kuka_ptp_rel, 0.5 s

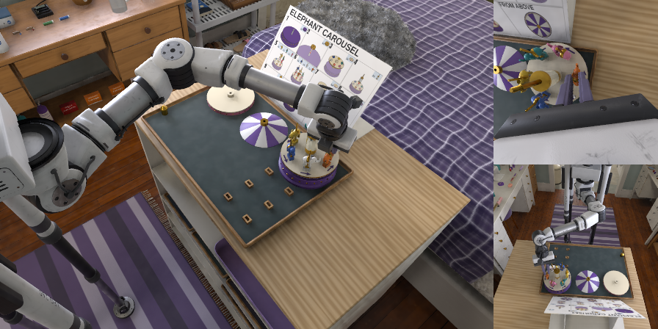R joints -24 103 97 82 99 83 -85, 880 -132 140, 35 17 -92, 44 -90 0, 12. Torso joints 681. Base. Camera 364 -550 858, 32 53 -79, 86 -51 0

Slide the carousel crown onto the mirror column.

PTP_REL {A1 -0.03, A2 1.27, A3 -1.11, A4 -0.48, A5 -1.18, A6 1.17, A7 0.83}
